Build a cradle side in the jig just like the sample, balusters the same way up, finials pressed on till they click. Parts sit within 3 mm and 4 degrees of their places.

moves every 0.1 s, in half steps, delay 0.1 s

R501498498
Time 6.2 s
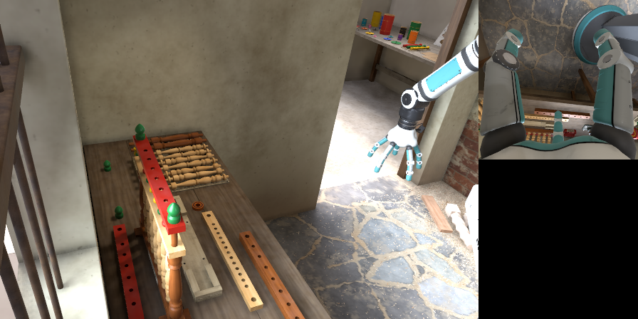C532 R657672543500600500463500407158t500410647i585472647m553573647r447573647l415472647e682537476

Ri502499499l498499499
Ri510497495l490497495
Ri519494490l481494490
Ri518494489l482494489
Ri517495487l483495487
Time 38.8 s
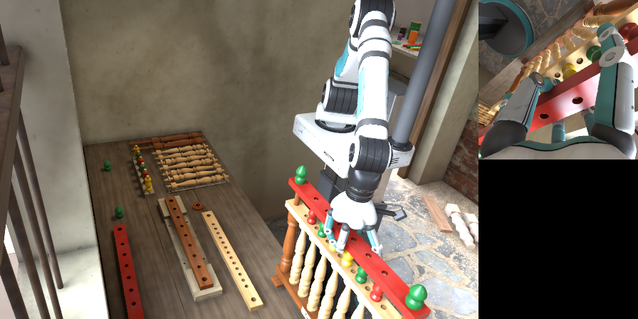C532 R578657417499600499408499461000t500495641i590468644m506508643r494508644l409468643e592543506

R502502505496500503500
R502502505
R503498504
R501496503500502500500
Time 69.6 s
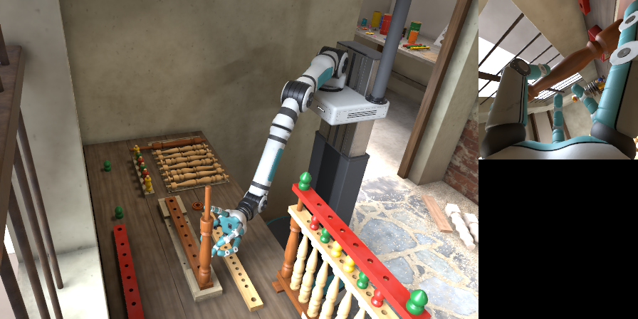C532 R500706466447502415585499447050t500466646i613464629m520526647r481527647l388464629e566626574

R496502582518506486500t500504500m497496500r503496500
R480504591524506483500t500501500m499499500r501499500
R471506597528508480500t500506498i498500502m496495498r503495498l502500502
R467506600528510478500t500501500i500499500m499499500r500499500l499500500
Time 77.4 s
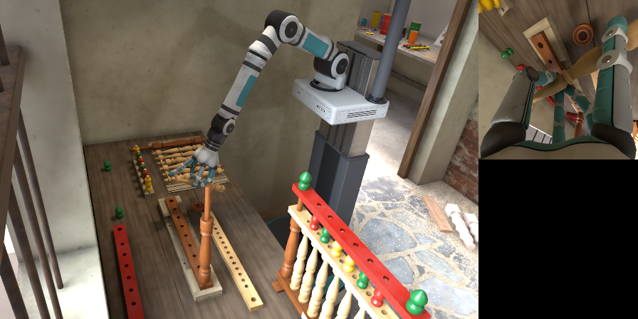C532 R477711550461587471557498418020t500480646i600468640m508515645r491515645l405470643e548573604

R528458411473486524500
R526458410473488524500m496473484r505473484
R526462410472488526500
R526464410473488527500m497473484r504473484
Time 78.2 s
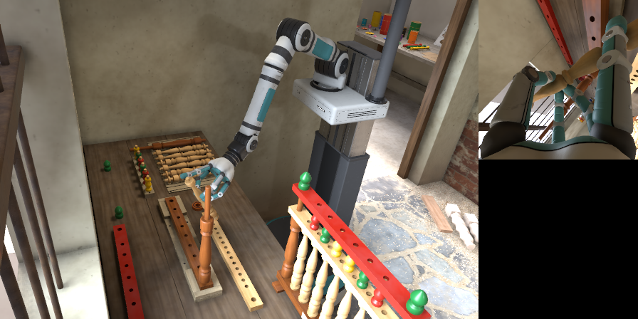C532 R487695508442548434573494432020t500480646i600468640m508515645r491515645l405470643e557576591

R522486404473492527500
R519490407472492526500
R516494408470494525500m499473485r502473485
R512498417472496522500
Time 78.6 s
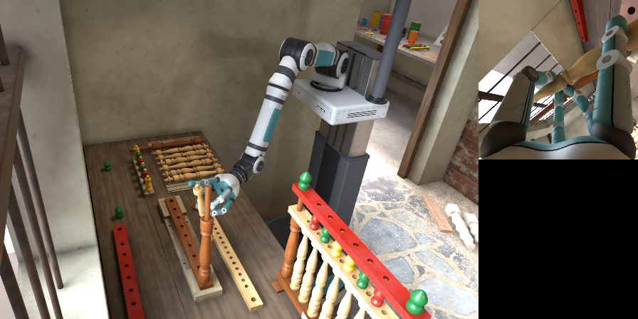C532 R490692486440522423578496437020t500480646i600468640m508515645r491515645l405470643e560590581

R505502429478496518500
R498504450485498513500t500534474m500473485r501473485
R493508470490498506500
R493508488
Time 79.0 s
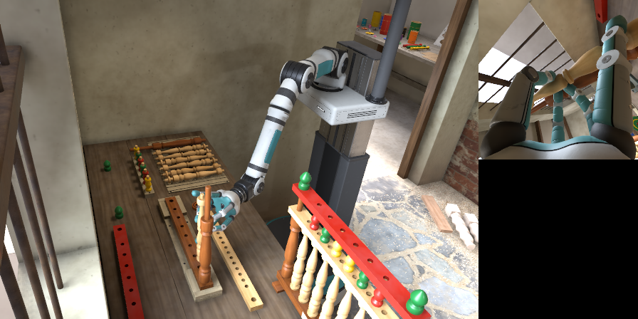C532 R491693472440503420580497439021t500480646i600468640m511514646r489514646l405470643e563609576

R496504500500500500500
hold
R501496503
hold
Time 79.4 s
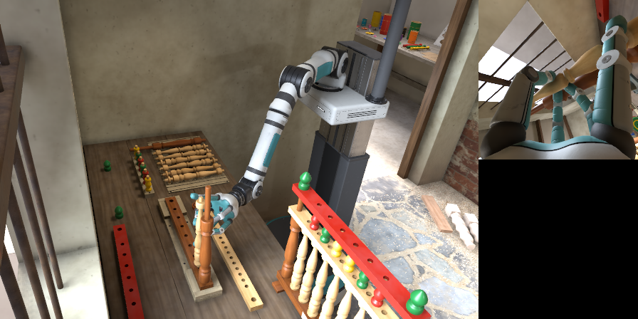C532 R490694471440503420580496440022t500480646i600468640m512514646r489514646l405470643e563613575

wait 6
R500496504
hold
hold
R501496503r503475486
hold
R503496504
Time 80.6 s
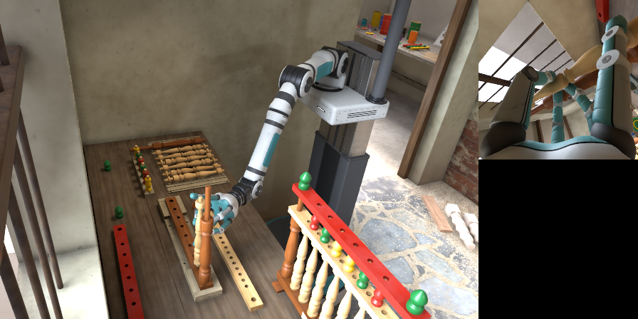C532 R490694471440503420580496440022t500480646i600468640m512514646r489514646l405470643e562613576

R505498504
R504498506
R504498506
R502498505
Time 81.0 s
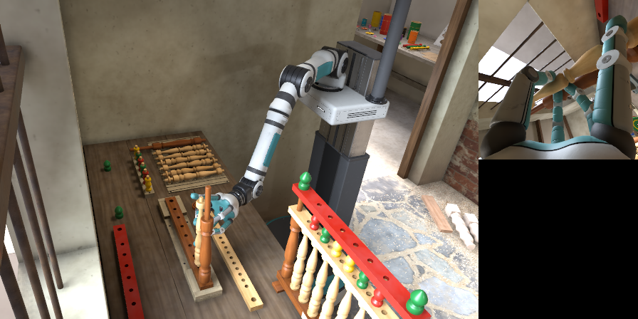C532 R490694471440503420580496440022t500480646i600468640m512514646r489514646l405470643e563612576

R503500504
R501504503
R501508503
R501510503
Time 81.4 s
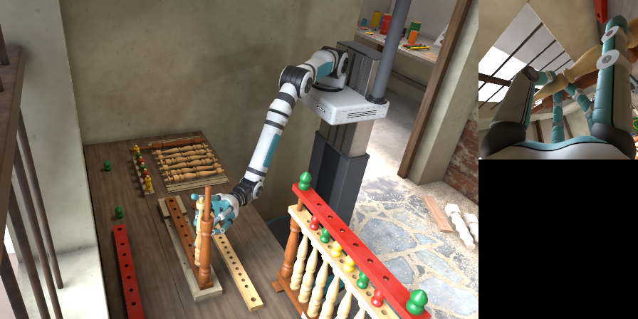C532 R490695471440503420580496440022t500480646i600468640m512514646r489514646l405470643e563613575

R501508503
R501502503
R503500504
hold
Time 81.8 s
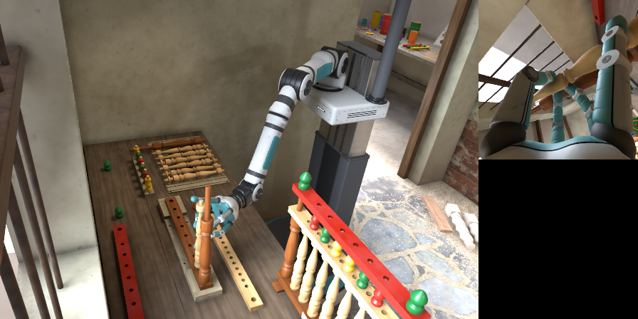C532 R490697471440503420580496440022t500480646i600468640m512514646r489514646l405470643e563615575

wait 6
R499502502t500531478m500478489r500478490
R498506499503500499500t500527482m503481492r497481492
R498508499t500524484m503483493r496483493
R500502500t500518490m498490496r501490496l496499497
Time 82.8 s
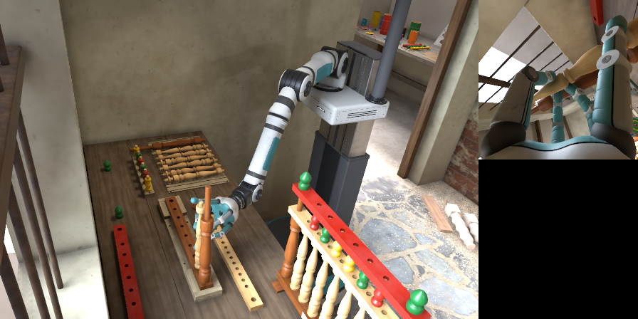C532 R490698471440504420580497440022t500480646i600468640m512515646r488515646l405470643e563616575

R501500503501502498500t500506497m501495499r499496499l499499499
R501500503t500499500m500499500r501500500l499500500
R502500501500500500500m501500500r500500499
Rm501500499
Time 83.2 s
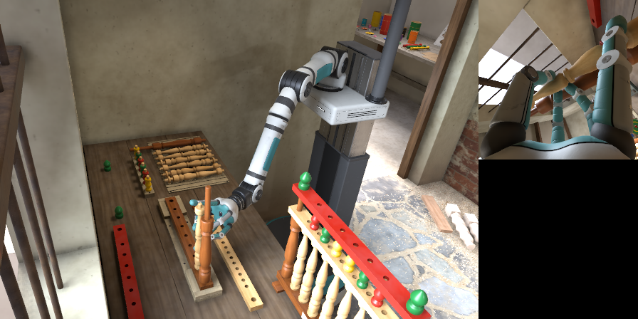C532 R490699471439505421579496439025t500478647i600468640m512516647r488516647l407470645e563617575

Rt500500499m501501499r499500499
Rt500498499i502499498m503503499r498503500l496499498
Rt500494500i506498496m506507500r495506500l492497494
Rt500492500i505498496m505507500r495508500l489496492
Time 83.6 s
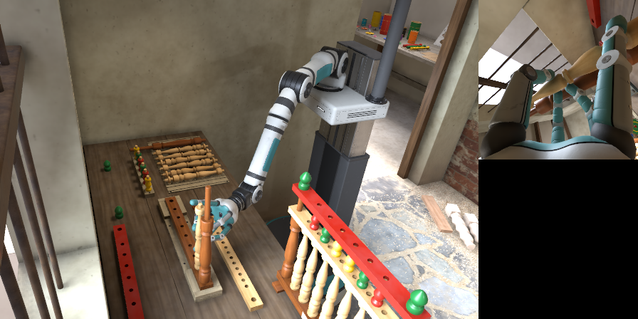C532 R490699470439505421579497439028t500476646i600468640m513517646r487517646l404469643e563618575

Rt500495500i511496491r497505500l492497494
Ri509497493l488496490
Ri506498495l492497493
Ri504499496
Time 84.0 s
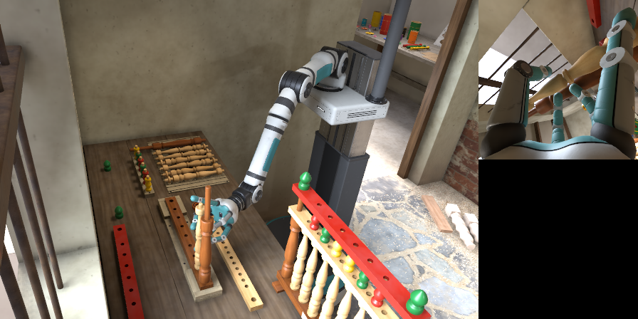C532 R490699470439505421579497439043t500470646i607465634m518524646r483524646l394466635e563617575

Ri504499496l497499497
hold
hold
hold
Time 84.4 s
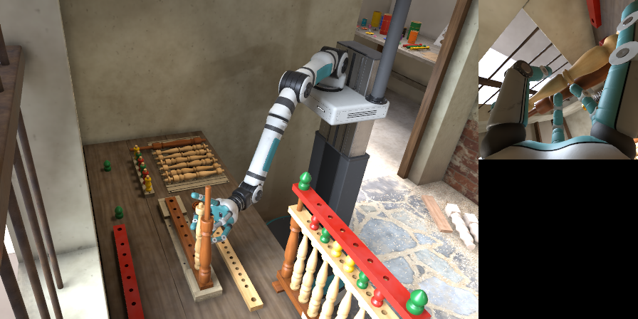C532 R490699470439505421579497439044t500470646i612464630m518524646r483524646l388464630e563617575

R502496505l499500499
R505496512
R513494520
R524494534
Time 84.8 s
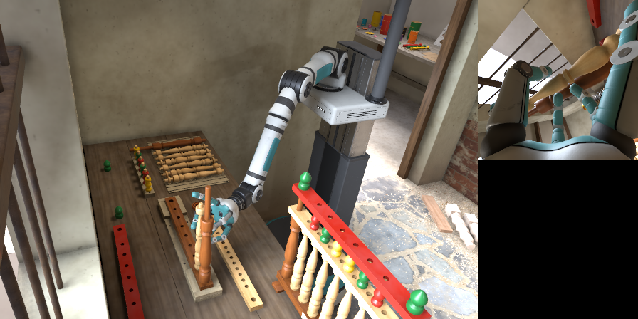C532 R490699471439505421579497439044t500470646i613463629m518524646r483524646l388464629e563617575

R534494545t500501500m499500500r501499500
R530494548500506496500m499499500
R518494545498512490500t500509496i497501503m495494497r505494497l503501503
R502498537494518484500t500502500i500500501m499499500r501499500l500499500
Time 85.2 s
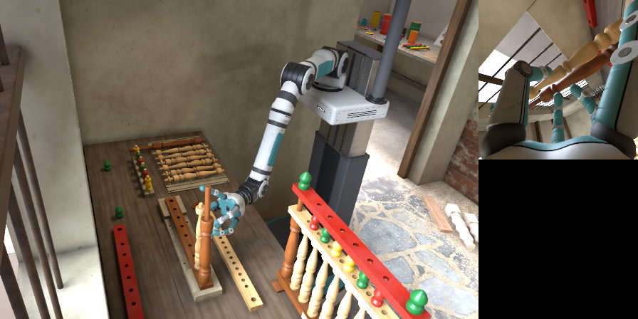C532 R496699479438506422578496438042t500470646i613463629m517524646r483523646l387464629e564609575

R491500533492524480500t500505498i498500502m497496498r503496498l501500501
R485500531491528478500t500496502i501500499m502502502r498502502l499500499
R482500532490528475500t500501500m500499500r500499500
R483502536490530475500t500507498i499501501m496495498r504495498l504501504
